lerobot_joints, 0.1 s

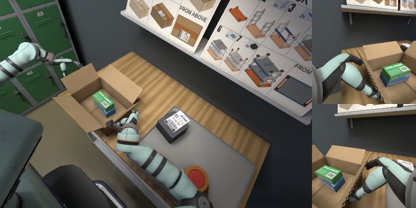R joints 73 37 -62 124 53 -81 141, 448 84 152, 1 71 -71, 100 -1 0, 81, tips 13 -10 103, 17 89 104, 4 89 106. L joints 1 71 21 94 135 -77 29, 453 436 153, -1 -70 -71, -100 1 0, 81, tips 12 10 103, 17 -88 105, 3 -90 105. Torso joints 212. Base. Camera 214 -205 793, 50 30 -82, 64 -76 11
{"right_j1.pos": 73.1, "right_j2.pos": 37.2, "right_j3.pos": -62.4, "right_j4.pos": 123.7, "right_j5.pos": 52.8, "right_j6.pos": -81.2, "right_j7.pos": 141.3, "right_grip.pos": 100, "right_thumb_x.pos": 12.6, "right_thumb_y.pos": -10.4, "right_thumb_z.pos": 103.3, "right_index_x.pos": 17.2, "right_index_y.pos": 89.3, "right_index_z.pos": 104.1, "right_middle_x.pos": 3.5, "right_middle_y.pos": 89.1, "right_middle_z.pos": 105.5, "left_j1.pos": 1.5, "left_j2.pos": 71.5, "left_j3.pos": 21.2, "left_j4.pos": 94.0, "left_j5.pos": 134.6, "left_j6.pos": -76.7, "left_j7.pos": 29.5, "left_grip.pos": 100, "left_thumb_x.pos": 12.5, "left_thumb_y.pos": 10.3, "left_thumb_z.pos": 103.0, "left_index_x.pos": 17.0, "left_index_y.pos": -87.8, "left_index_z.pos": 104.6, "left_middle_x.pos": 3.4, "left_middle_y.pos": -89.5, "left_middle_z.pos": 105.3, "t1.pos": 211.5, "forward.pos": 0.0, "left.pos": 0.0, "turn_left.pos": 0.0}

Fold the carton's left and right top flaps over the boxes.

{"right_j1.pos": 77.4, "right_j2.pos": 32.1, "right_j3.pos": -63.0, "right_j4.pos": 119.8, "right_j5.pos": 54.4, "right_j6.pos": -83.7, "right_j7.pos": 143.6, "right_grip.pos": 100, "right_thumb_x.pos": 12.7, "right_thumb_y.pos": -10.5, "right_thumb_z.pos": 103.5, "right_index_x.pos": 18.0, "right_index_y.pos": 89.4, "right_index_z.pos": 104.5, "right_middle_x.pos": 3.5, "right_middle_y.pos": 89.2, "right_middle_z.pos": 105.5, "left_j1.pos": 0.5, "left_j2.pos": 72.8, "left_j3.pos": 21.4, "left_j4.pos": 100.8, "left_j5.pos": 131.8, "left_j6.pos": -72.5, "left_j7.pos": 34.5, "left_grip.pos": 100, "left_thumb_x.pos": 12.6, "left_thumb_y.pos": 10.3, "left_thumb_z.pos": 103.0, "left_index_x.pos": 18.1, "left_index_y.pos": -89.2, "left_index_z.pos": 103.7, "left_middle_x.pos": 3.4, "left_middle_y.pos": -89.4, "left_middle_z.pos": 105.3, "t1.pos": 211.6, "forward.pos": -0.1, "left.pos": 0.0, "turn_left.pos": 0.0}
